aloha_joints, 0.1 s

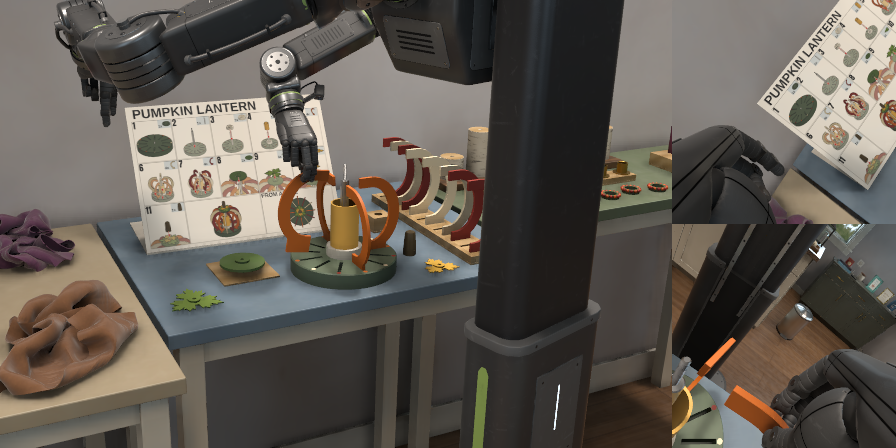R joints 74 4 -109 71 122 -71 -103, 369 61 999, -4 -2 -100, -94 34 4, 2, tips 13 32 105, 20 47 106, 6 47 105, -9 36 47, -18 35 43. L joints 44 57 -41 86 79 -60 -21, 574 334 1111, 0 0 -100, -82 57 0, 45, tips 13 0 104, 13 -79 105, 6 -37 62, -8 -34 55, -18 -32 50. Torso joints 930. Base. Camera -823 1020 1472, 71 -61 -35, -65 -76 1
[0.760, 1.000, -0.712, 1.497, 1.374, -1.049, -0.363, 0.56, 0.013, 0.000, 0.104, 0.013, -0.079, 0.105, 0.006, -0.037, 0.062, -0.008, -0.034, 0.055, -0.018, -0.032, 0.050, 1.291, 0.062, -1.911, 1.247, 2.126, -1.247, -1.792, 0.02, 0.013, 0.032, 0.105, 0.020, 0.047, 0.106, 0.006, 0.047, 0.105, -0.009, 0.036, 0.047, -0.018, 0.035, 0.043, 0.930, 0.000, 0.000, 0.000]

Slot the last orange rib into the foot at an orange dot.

[0.760, 0.999, -0.712, 1.496, 1.374, -1.048, -0.363, 0.57, 0.013, 0.000, 0.104, 0.013, -0.079, 0.105, 0.006, -0.037, 0.063, -0.008, -0.034, 0.055, -0.017, -0.032, 0.049, 1.278, 0.000, -1.926, 1.152, 2.144, -1.318, -1.763, 0.00, 0.012, 0.045, 0.101, 0.019, 0.042, 0.104, 0.005, 0.041, 0.102, -0.009, 0.036, 0.047, -0.018, 0.035, 0.043, 0.930, 0.000, 0.000, 0.000]
